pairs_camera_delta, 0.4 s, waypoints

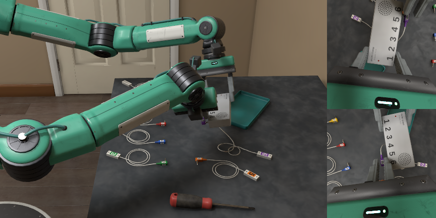R 104 16 1106, 26 37 89, 97 -12 -23, 12. L 167 -29 1190, 14 99 5, -96 12 24, 60. Camera 739, -1 -84 -55

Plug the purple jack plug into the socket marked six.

R: position x=-2 y=-4 z=-8 rotation rx=+0.0 ry=+0.1 rz=+0.0 grip=+1 | L: position x=+0 y=+0 z=+0 rotation rx=+0.3 ry=+0.3 rz=+0.1 grip=-10
